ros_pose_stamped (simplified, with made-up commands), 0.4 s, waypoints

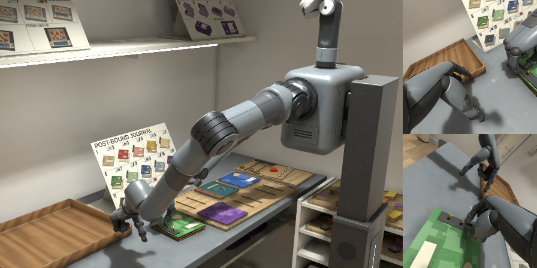R 484 265 35, -1 -2 -100, 31 95 -3, 0, tips 17 36 122, 24 56 123, 6 45 63, -14 42 56. L 483 425 61, -2 -25 -97, -100 4 1, 64, tips 17 8 123, 29 -101 125, 6 -44 75, -13 -40 66. Base. Camera -516 1480 806, 55 -79 -27, -82 -58 3
right_pose: {position: {x: 0.4843, y: 0.2651, z: 0.0348}, orientation: {x: -0.159, y: -0.987, z: 0.013, w: 0.001}}
right_gripper: {position: 0.0000}
right_thumb: {thumb_x: 0.0174, thumb_y: 0.0361, thumb_z: 0.1218}
right_index: {index_x: 0.0244, index_y: 0.0562, index_z: 0.1226}
right_middle: {middle_x: 0.0056, middle_y: 0.0452, middle_z: 0.0632}
right_ring: {ring_x: -0.0135, ring_y: 0.0425, ring_z: 0.0561}
left_pose: {position: {x: 0.4830, y: 0.4249, z: 0.0612}, orientation: {x: 0.687, y: -0.715, z: 0.083, w: 0.097}}
left_gripper: {position: 0.0642}
left_thumb: {thumb_x: 0.0172, thumb_y: 0.0084, thumb_z: 0.1231}
left_index: {index_x: 0.0285, index_y: -0.1009, index_z: 0.1251}
left_middle: {middle_x: 0.0056, middle_y: -0.0438, middle_z: 0.0752}
left_ring: {ring_x: -0.0131, ring_y: -0.0404, ring_z: 0.0663}
base: {forward: 0.0000, left: 0.0000, turn_left: 0.000}

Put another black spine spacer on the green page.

right_pose: {position: {x: 0.4843, y: 0.2647, z: 0.0346}, orientation: {x: -0.159, y: -0.987, z: 0.013, w: 0.001}}
right_gripper: {position: 0.0113}
right_thumb: {thumb_x: 0.0173, thumb_y: 0.0274, thumb_z: 0.1234}
right_index: {index_x: 0.0255, index_y: 0.0667, index_z: 0.1248}
right_middle: {middle_x: 0.0056, middle_y: 0.0431, middle_z: 0.0746}
right_ring: {ring_x: -0.0133, ring_y: 0.0401, ring_z: 0.0659}
left_pose: {position: {x: 0.4830, y: 0.4245, z: 0.0613}, orientation: {x: 0.687, y: -0.715, z: 0.083, w: 0.097}}
left_gripper: {position: 0.0638}
left_thumb: {thumb_x: 0.0171, thumb_y: 0.0086, thumb_z: 0.1234}
left_index: {index_x: 0.0283, index_y: -0.1009, index_z: 0.1251}
left_middle: {middle_x: 0.0056, middle_y: -0.0438, middle_z: 0.0753}
left_ring: {ring_x: -0.0131, ring_y: -0.0404, ring_z: 0.0659}
